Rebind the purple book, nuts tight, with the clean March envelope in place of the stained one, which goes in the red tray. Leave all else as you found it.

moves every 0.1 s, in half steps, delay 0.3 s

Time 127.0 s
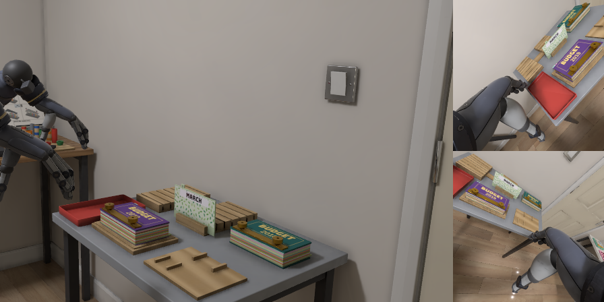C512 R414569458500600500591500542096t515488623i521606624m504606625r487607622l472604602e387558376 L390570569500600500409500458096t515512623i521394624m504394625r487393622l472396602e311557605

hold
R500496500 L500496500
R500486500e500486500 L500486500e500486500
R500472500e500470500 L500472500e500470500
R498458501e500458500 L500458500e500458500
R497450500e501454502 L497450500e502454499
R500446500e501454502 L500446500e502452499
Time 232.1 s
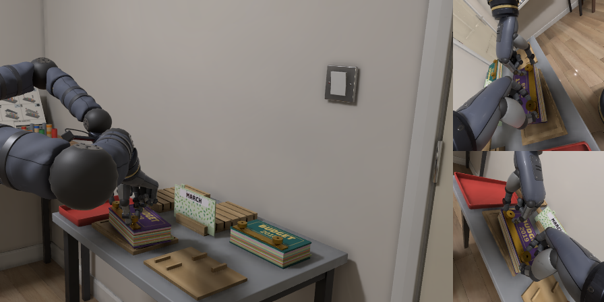C512 R450600515500600500529500596018t515524624i515570625m506543574r490540566l478539560e452547412 L434600541500600501425499566017t515475624i515431625m506456574r490460566l478461560e363524610

Rt500503500i500497500 Lt500495499i500504499m500500499r500500499l501500499
Rt500499500i500500501 Lt500499500i500501500r500500499
Rt500505499i500495499r500500499 Lt501494499i501506499
Rt501515496i502485495m500500497r500500497l501500498 Lt501485496i502515496m500500497r500500498l500500498
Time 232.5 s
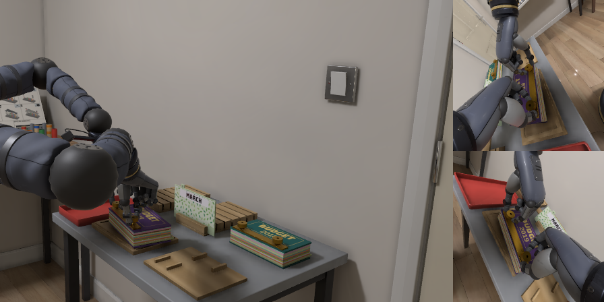C512 R450600515500600500529500596011t515529624i515566625m506543574r490540566l478539560e452547412 L434600541500600501425499566010t515471624i515435625m507457574r490460566l479461559e363524610

Rt502523492i504477491 Lt502477492i503523492r500500497l500500497
Rt502520493i503480493m500500497r500500497l501500497 Lt502482494i503518494m500500497r500500497
Rt502519494i503481494m500500497r500500497 Lt501488496i502512496m500500497r500500497l501499497
Rm500500497r500500497l501500497 Lt501492498i501508498m500500497r500500497
Rt502516495i503484495m500500497r500500497 Lt501495498i500506498m500500497l501499498
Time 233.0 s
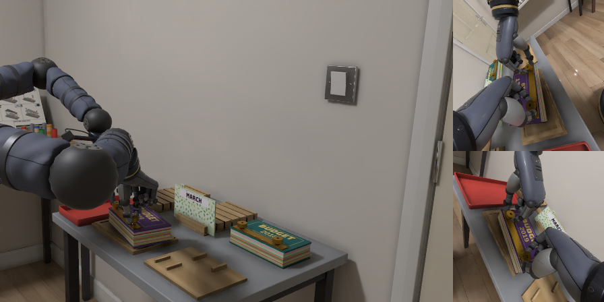C512 R450600515500600500529500596008t515531624i516563625m506543572r490540564l479539558e452547412 L434600541500600501425499566008t515469624i515437625m507456571r490460564l479461557e363524610

Rt501511497i501489496m500500497r500500497l500500498 Lt501496499i501504499m500500497r500499497l500500498
R498500501500498500500t501506499i500494498m500500497r500501497l500500498 L498500501500498500500t500498499i500502499r500499498l500499498
R499500506500490500500t501504499i500496499m500500497l500501498 L494500499500492500500t500497499i500503499r500499499l500499500
R500502510500482500500t501503499i501497499m500501498 L489500499500488500500t501493498i501507498
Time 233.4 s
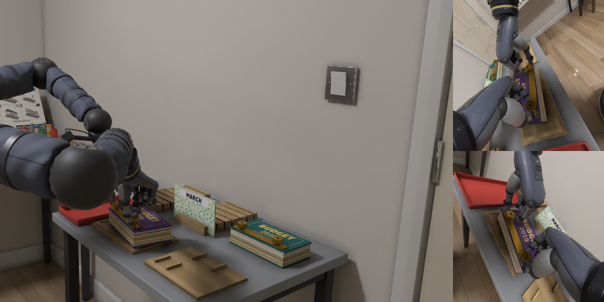C512 R450600515500600500529500596008t515531624i516563625m506543569r490540561l479539555e452547412 L434600541500600501425499566009t515470624i515436625m507456568r490460560l479460554e363524610

R502502512500478500500t501503499i500498499m500501500r499502500l500501500 L487500497500486500500t502488497i502513496m500499499r500499499l499500500
R499502511500480500500m500500502r499501502l500500501 L489500499500486500500t503480494i504520493l500500499
R496502511500488500500t501509498i501495499 L489502499500486500500t503477492i504523492m500499498e496492501
R495502509500494500500t502516496i502488497r500500501 L487502500500488500500r499499498l500499498e494494502
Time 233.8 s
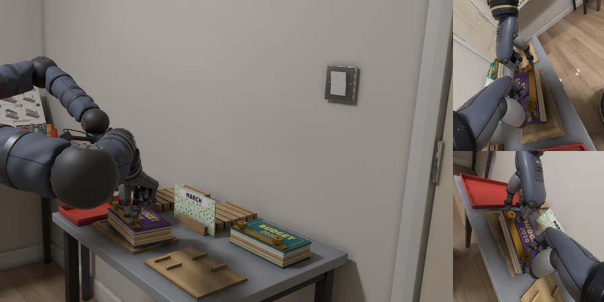C512 R450600517500600500521500598010t515529624i515564625m507544565r490541558l479540553e453546413 L433600541500600501421499561009t515470624i515436625m507456566r490459559l479459553e362522610

R493502511t503525491i503480493m500501499r500501499l500501499 L488500502500492500500t503479493i502520493e494498502
R492502509t503525491i503480492m500501498r500501498 L491500505500494500500t502481494i501517494m500500499e494498502
R492502509t503522493i503482494m500501498r500501498l500501498 L492500506t502486496i501512496e494498502
R492502506t503517495i503485496m500500498r500501498 L492500506t502490497i501508497
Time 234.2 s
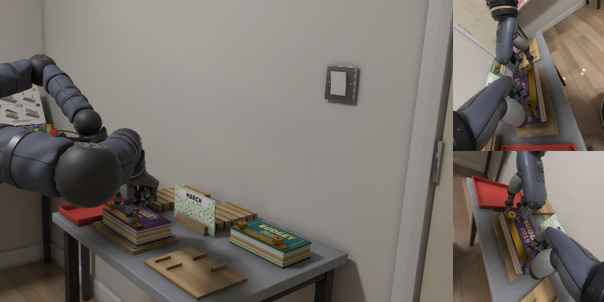C512 R449600518500600500512500599009t515530624i516563625m507544567r490541559l478540554e453547415 L430600541500600500415499553008t515470624i517437625m507455564r490458557l478458552e361522611

Rt503514496i502489497m500500498r500501498 L492500506t502493498i501505499
R500502500t502511497i501492497l500500499 L495500507t501495499i500503499
R502500499t502508498i500495498 L498500501i501506499m500500501r500500501l501501501
Rt501505499i500496499 L500500500t501495499i501507498
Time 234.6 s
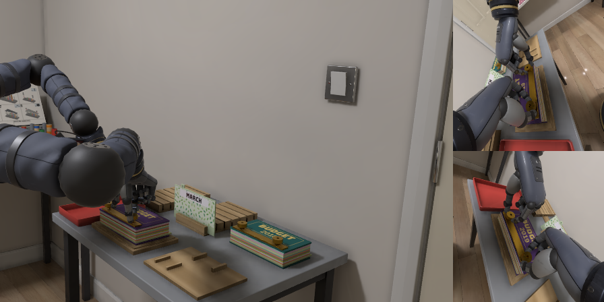C512 R448601520500600500512500599009t515530624i516563625m507545564r490543557l478541552e454547416 L429601542500600500414500551009t515470624i515437625m507455563r490457556l478458551e360521611

Rt501505499m500500501r500499501l501500501 Li501508498l501500500
Rt501508498i501493498 L500500500i500507498
Rt501507499i501494499 Li501508498
R500500500t501505499i501496499m500500501 Lt501494498r500500499
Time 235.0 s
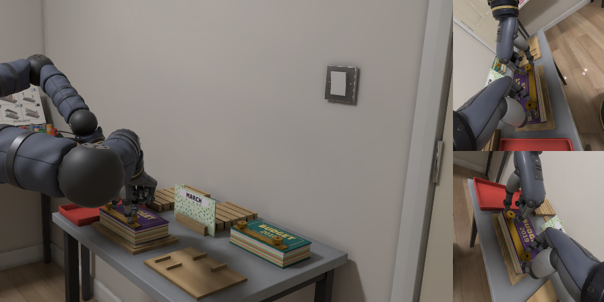C512 R448601520500600500512500599010t515530624i515564625m507545563r490543556l478541551e454547416 L429601543500600500414500551009t515469624i515435625m507455564r490458557l478459552e360522612

R500500500500494500500t500505499r500500501 L500500500500494500500m500500499
R500500500500476500500t500503499i500497499m500500502l500499501 L498500501500478500500t501493498
R500500500500456500500i500498499m500499503r500499502l501499502 L498500501500458500500t501491498i501510497r500499500
R500500500500438500500i500497499m500499503r500499503l501499502 L498500501500436500500t503487496i502514495
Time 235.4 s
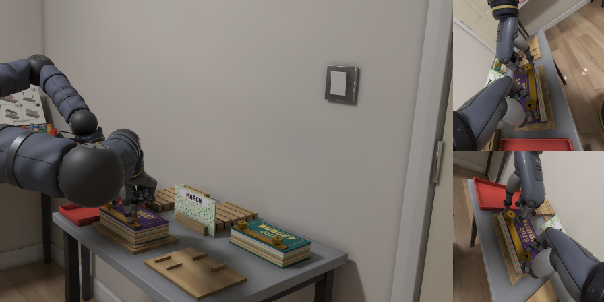C512 R448601520500600500512500599010t516530624i515564625m507545564r490542557l478541552e454547416 L429601543500600500414499551009t515470624i515435625m507455564r490458557l478458551e360522611

R500498500500424500500t500506499i501494499 L501500502500422500500t504486496i502515495e531522487
R500498500500414500500t501511497i502488497r499500500 L500500503500412500500t506487497r500500499
R498500501500408500500t501518494i503481494m500501499r500501498l500501499 L500500503500408500500t509481494i502519493e561510458
R498500501500406500500t501517494i502483494m500501498l500501498 L500500497500406500500t508480493i502519493
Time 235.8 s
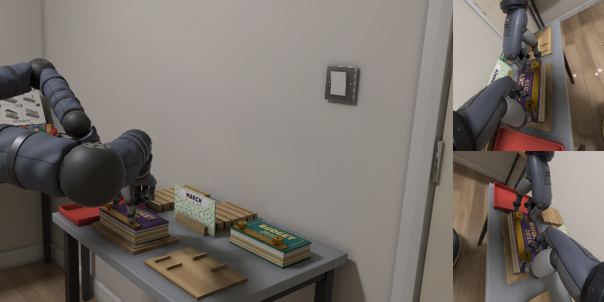C512 R448601519500600500483500599009t516530624i515565625m507544567r490541559l479540554e454547417 L428601542499600500403499525009t512469624i516435625m507455563r490457556l478458551e361525611

R500498500500406500500t501514496i502488497m500500497r500501497 L499500496501406502500t508481494i502518494
R500500500500406500500t501510497i502491498m500500497l500501498e511502582 L499500498501406502500t509482494i503517495e567514437
R498500501500410500500t501509498i501494499m500501498 L501498494501412502500t508485496i502514496
R498498501500422500500t500507498i500496499 L502498493501424502500t509488496i501509497
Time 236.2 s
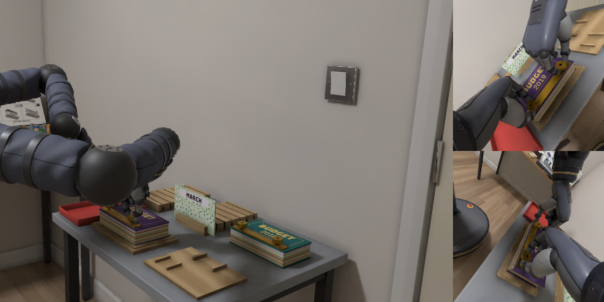C512 R448601520500600500427500568008t515531624i515563625m507544566r490542559l478541553e457550428 L429601543500600499408500460008t512469624i515437624m507455563r490457556l478458551e372529604

R498498501500440500500t500506498i500498499m500500501 L502498493500438500500t511492498i500505498
R498500501500466500500t499505499i500499500m500499502r500500501l501499502 L505498493500464500500t510496499i500502499
R500500500499488498500t499505499i499500500m500499503r500499503 Lt509499500i499500500
Rt500508499i500499500m499500503r500499503l501499503 Lt505500501i500501501m499500502r500500501l500501501
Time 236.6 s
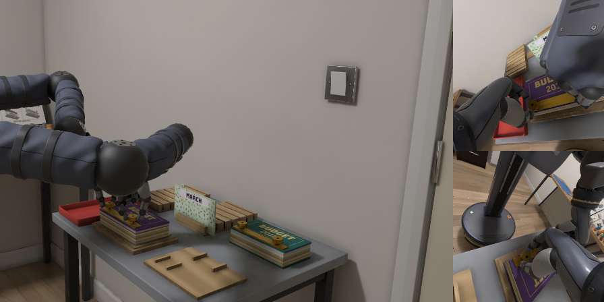C512 R448601520499600500400499505010t516528624i516563625m507545563r490542557l478542551e458551447 L428601544500600500455500411003t510466623i516440624m507455563r490457556l478458551e385534591

Rt500507498i500498499 Lt505500501i500500501m499500503r500501503l500501502
Rt500506499i500499500 Lm500501504r500501503l501501503
Rt500504499m500500501 L505500496t505498500l500500502
Rt500502500i500499500 Lt501498500i500502500m500500501r500500499l501500500
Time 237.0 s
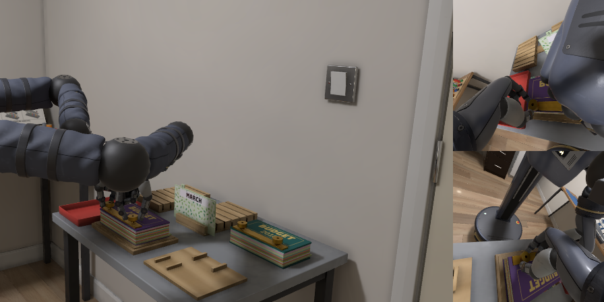C512 R448600520500600500400500495010t515528625i515564625m506544567r490541560l479541554e458551449 L428601543500600500464500407006t510468623i515438625m506455564r490457557l478459552e386535590

Rt500499500i500499500m500500499 Lt498499499i500501499m500500498l500500498
Rt500498500i500501500m500500499 Lt498500499i500500499
Rt500497500i500503500 Lt499502499i500498499m500500498r500499499
Rt500496500i500505500 Lt499503500i500497500m500499499
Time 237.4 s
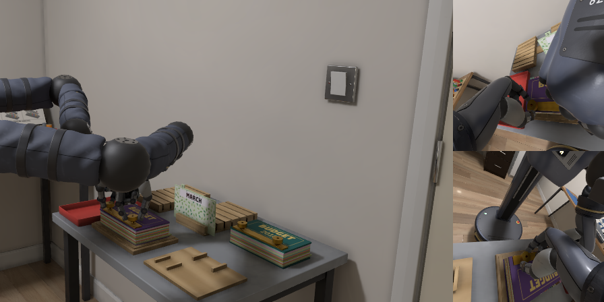C512 R449601520500600500400500495011t515528625i515564626m506544567r490541560l479541554e458551449 L428601543500600500464500407009t511470624i515436626m507456566r490458558l479459553e386535590

Rt501494500i500507500m500500502r500500502l500499501 Lt502508500i500492500m500500502r500500502l500500502
Rr500498503l500499503 Lt504507501m500500505r500500504l500501504
Rt500498500m500500502r500499504l500498503 Li500496500m500500506l500501503
Rm500500506r500499503 Lt503502500m500500506r499500503l501502503
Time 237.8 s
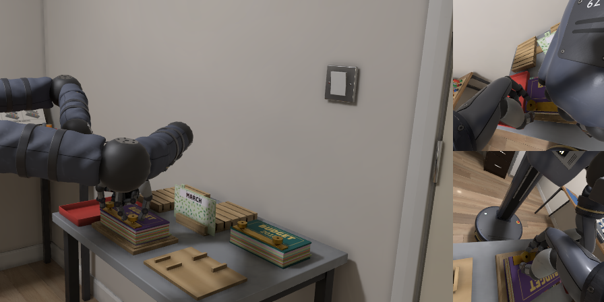C512 R449601520500600500400500495017t515524625i515568626m506544566r490541560l479540554e458551449 L429601543500600500464500407013t509473623i515433625m507456564r490458557l478459552e387534590

Rr500500502l500500502 Lt502500500m500500505l501501503
R500500500500514500500m500500502r500500502 L500500500500514500500r500500502
R500500500500534500500m500500502e501496470 L500500500500534500500r500500502e486482517
R499500498500562500500l501500501 L500500500499562498500l500500502
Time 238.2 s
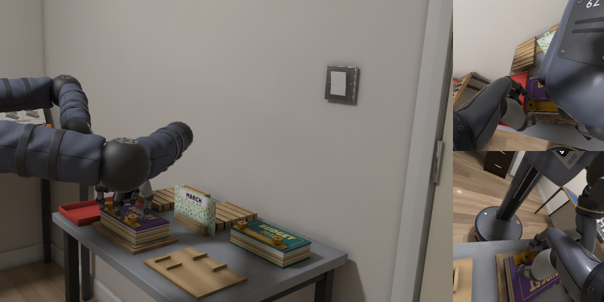C512 R449601520500600500400500495022t515521625i515572626m506544571r490540564l478538558e458551449 L429601543500600500464500407022t514479624i515428625m507456571r490458562l478461556e386534590

R499498498500586500500 L500498500499586498500r500501501
R499500498500602500500e492496405 L497498500500602500500r500501501e435478566
R498500501502608499500 L497498500500610500500
R498500501502604499500 L497500500499604498500r500501501e423484561
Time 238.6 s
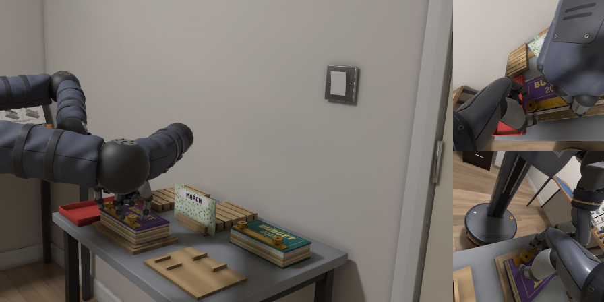C512 R449601520500600500402500520022t515521625i515572626m506543574r490540566l478539559e458551442 L429601543500600500442500419021t515478624i515428625m507456574r490458564l479461558e383532594

R500500500503596500500 L498500501499594498500
R500498500503580500500 L501498502499580498500r500501501
R499498498501558502500 L503498500499558498500
R498500501501536502500e497486487 L503500500499536498500
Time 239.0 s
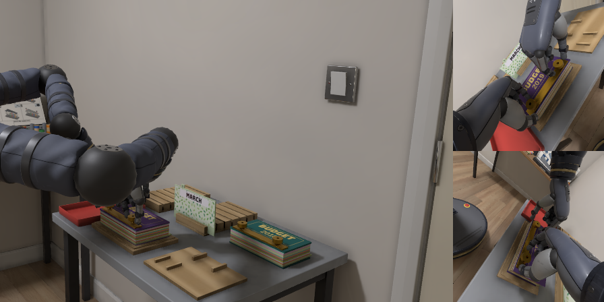C512 R448601520501600499443501582022t515521625i515572626m506543574r490540566l479539560e456549424 L428601543499600500402499481021t515478624i515428625m507456574r490459565l478461560e369528607

R501500502500516500500
hold
L498500501498500501500
hold
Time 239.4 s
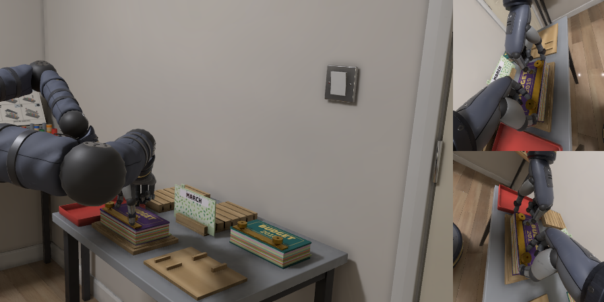C512 R448601520500600501486500599022t515521625i515572626m506543574r490540566l479539560e454546417 L429601543500600500404500528021t515478624i515428625m507456574r490460566l478461560e361526612

hold
R499500498t500503499i500497499 L502500499500498500500t500499500
R500500497500498500500t500509498i500492498m500500498r500500498l500500499 L503500497t501495499i501505499r500500499l501499499
R502500496t500505500i500495500m499500500r500500501l500501500 L503500497t500497500i500502500r500500501l501500500
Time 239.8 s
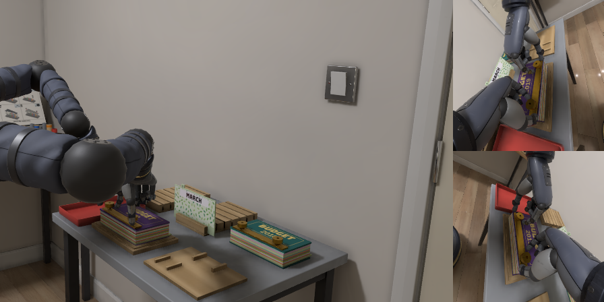C512 R449601520500600500487500599022t515521625i515572626m506543574r490540566l479539560e454546417 L429601543500600500404500528021t515478624i515428625m507456574r490460566l478461560e360526612

Rm500500501r500500501l500500501 Lt500497500i500503500r500500501
Rt500501501i500498501m500500501r500500501l500500501 Lt500498501i499502501
R498500501i500498500 Lt500497500i500503500
Rt501510497i501490497m500500498r500500498l500500498 Lt500497500i500504500
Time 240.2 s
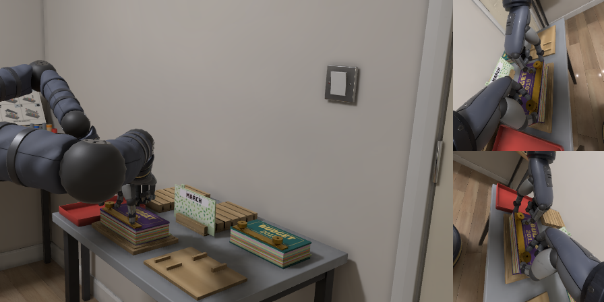C512 R449601519500600500486500599013t515527623i515567624m506543573r490540565l479539559e454546417 L429601543500600500404500527017t515475624i516431625m507456574r490460566l479461559e361526612

Rt500503499i500496499m500501500r500500499l500500499 Lt500495499i500505499r500500499
Rt501510498i501490498m500500498r500500498l500500498 Lt501488497i502512497m500500498r500500497l500500498
Rt501516495i502484495m500500497r500500497l501500497 Lt502482494i503518494m500500497l501500497
Rt502518495i503482494 Lm500500497r500500497
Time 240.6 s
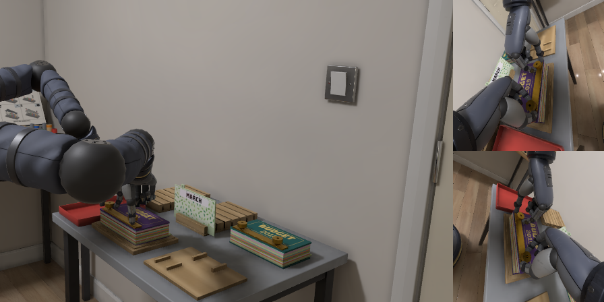C512 R449601519500600500486500599010t515529624i516565625m506543574r490540566l479539559e454546417 L429601543500600500404500527013t515473624i515433625m507456574r490460566l479461560e361526612

Rt501517495m500500497r500500497l501501497 L500498500t502482495i502518494m500500497r500500497l501499497
Rt501515496i502485495m500500497r500500497 Lt502483495m500500497r500500497
Rt501512496i501487496m500500497l500501498 Lm500500497r500500497l500500498
Rt501510497i500490497m500500497r500500497l500500498 Lm500500497r500500497l500500498
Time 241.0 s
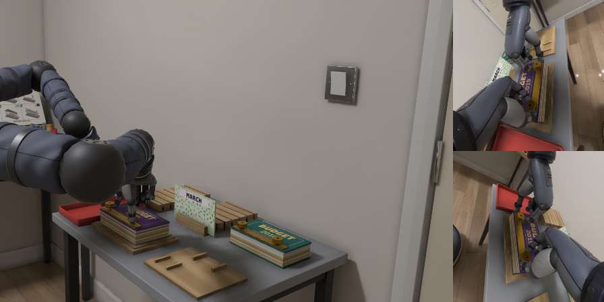C512 R449601519500600500486500599008t515531624i516563625m506544571r490540562l479539556e454546417 L429601543500600500404500527009t515470623i516435625m507456571r490460563l479461557e361526612

Rt501507498i501492498m500500497l500500498
Rt501505499i501494499m500500497r500501498l500501498 Lt501488497i502512497m500500497r500499497l500499498
Rt501504499i501496499m500501498 Lt501494499i501507499m500500497l500499498
Rt500503499m500501500r499502500l500501500
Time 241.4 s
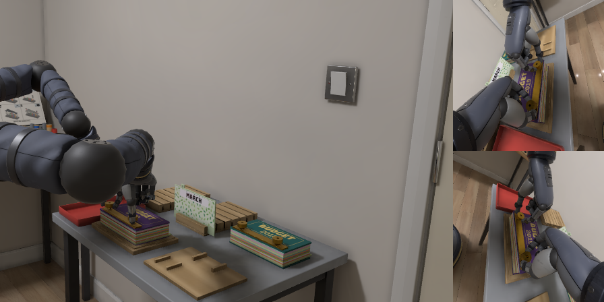C512 R449601519500600500486500599008t515530624i515563625m506544567r490540560l479540554e454546417 L429601543500600500404500527009t515470624i515436625m507456567r490460560l479461554e361526612

Ri500497499m500500502r499501501l500500502 Lt501493498i501507498m500499498r500499499l500499499
Rm500499503r500500502 Lt501494498i501506498
Rt501507498i501493498r500500502 Lt501496499i501504499m499500500r499498500
Rt501513497i502487496m500501500r500501500 Lt501494499i501505499m500500502l500500501
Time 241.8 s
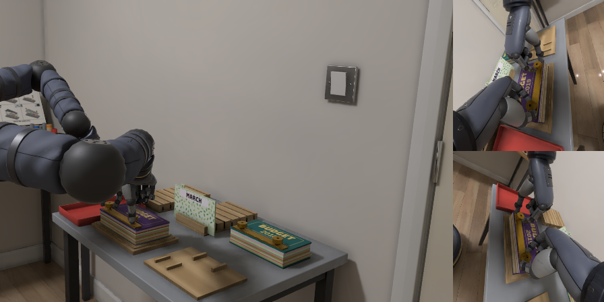C512 R449601519500600500486500599010t515529624i516564625m506545565r490541558l478541552e454546417 L429601543500600500404500527010t515471624i515435625m507456564r490459557l479460552e361526612

Rt502518495i503482494m500501498r500501498l501500499 Lt501493498i501507498m500500501
R500498500t502519495i503481494l500500498 L500496500t501492498i501508498r500499499l500499500
R500494500t502517495i503482494m500501497r500501497l500501498 L500492500t501491498i501509498m500500499
R500492500t501514496i502486496 L500490500t501490498i501510498
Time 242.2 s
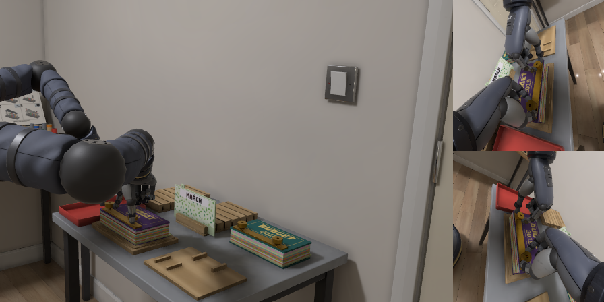C512 R449601519500600500486500599009t515530624i515564625m507544567r490542560l478541554e454546417 L429601543500600500404500527011t515471624i516435625m506455563r490458557l478459552e361526612

R499494498t500510497i501490497l500501499 Lt501488497i501512497
Rt501507498i501492498 Lt501487497i502514496
Rt500505499i501494499 Lt501490497i502511497l501500499
Rt501503499i501495499m500499501r500500501l501499501 Lt500493498i501508498
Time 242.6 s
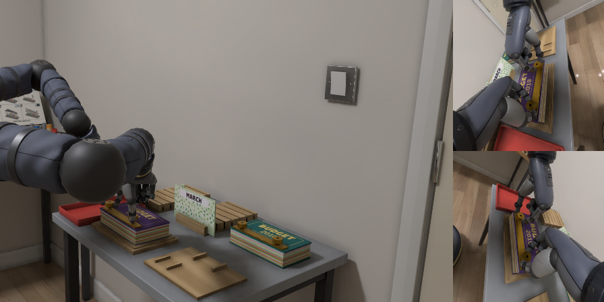C512 R449600519500600500486500599009t515531624i516563625m507545563r490543557l478542552e454545417 L429600543500600500404500527010t515470624i515435625m507455563r490457556l478458551e361525612

Rt500502500i500496499m500499503r500499502l501499502 Lt500495499i501506498
Ri500497499m500499504r500499503l501498503 Lt499497499i500505499m500500501r500501501l500501501
Rt500502500m500499504r500499503 Lt499497499i500504499m500500503r500501502l500501502
Rt500502499i500498499m500500503r500499503l500499503 L499502498t500495499i501505499r500501503l501501503
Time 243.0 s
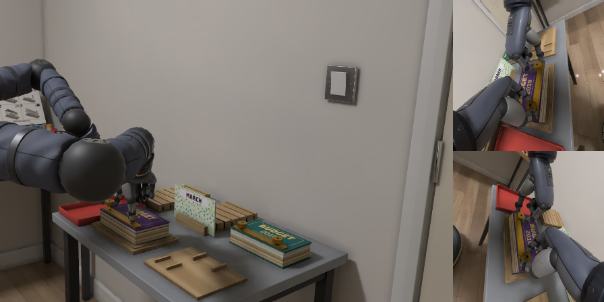C512 R449600519500600500486500599010t515530624i515564626m507545564r490543557l478542552e454545416 L429599543500600500404500527010t516470624i515435625m507455563r490457556l478458551e361525612

Rt500501499m500500503r500499503
Rm500500503l500500502 Lt500493498i501508498r500499500l501500500
Rt500503499i501496499r500500502 Lt500493498m500500499r500499498
R500498500t501509498i502490498r500500501 L500496500t500492498m500500498l500499498
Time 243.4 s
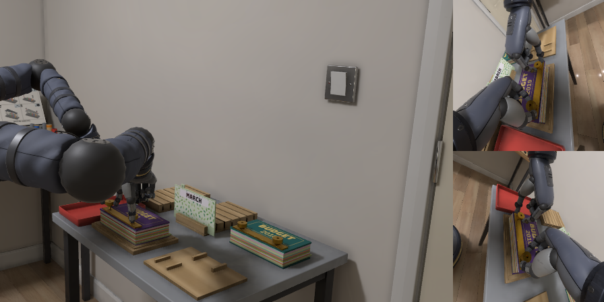C512 R449600519500600500486500599010t515529624i515565625m507544568r490541561l479540555e454545416 L429600542500600500404500527011t515471624i515435625m507456566r490458559l479459553e361525612

R500486500t501516496i503484495m500500498r500501498l501500499 L500486500t500491498i501510497e501482494
R504476502500498500500t502519494i503480493m500500497r500500497l501501498 L504478502t500490498i502511497r500500499e497476497
R522482511500490500500t501517495i502482494m500500497 L520482509501510502500m500500499r500500499
R543496521498480501500t501514496i501485496m500500497r500500497l500500498 L542496520501520502500
